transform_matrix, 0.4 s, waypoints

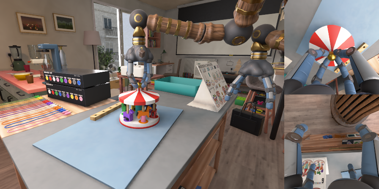R 407 10 130, 0 0 -100, 0 100 0, 195, tips 0 -110 179, 109 0 179, 0 109 179, -109 0 179. L 447 542 193, 0 0 -100, -78 63 0, 23, tips 0 22 179, 21 -5 178, -2 -21 178, -21 7 178. Base. Camera -259 548 346, 96 -3 -28, -3 -100 0
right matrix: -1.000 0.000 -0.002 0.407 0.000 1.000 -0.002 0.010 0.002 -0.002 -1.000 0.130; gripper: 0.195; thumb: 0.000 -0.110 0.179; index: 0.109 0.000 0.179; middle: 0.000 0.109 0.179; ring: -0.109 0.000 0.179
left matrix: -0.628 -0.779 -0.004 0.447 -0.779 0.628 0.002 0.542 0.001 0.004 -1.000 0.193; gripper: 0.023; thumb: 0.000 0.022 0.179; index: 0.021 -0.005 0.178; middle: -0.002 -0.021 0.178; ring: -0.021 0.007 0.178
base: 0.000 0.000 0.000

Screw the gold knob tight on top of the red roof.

right matrix: -1.000 0.000 -0.001 0.408 0.000 1.000 -0.003 0.011 0.001 -0.003 -1.000 0.130
left matrix: -0.634 -0.773 -0.004 0.447 -0.773 0.634 0.002 0.542 0.001 0.004 -1.000 0.191; gripper: 0.030; thumb: 0.000 0.026 0.179; index: 0.026 -0.005 0.178; middle: -0.001 -0.026 0.179; ring: -0.025 0.005 0.178
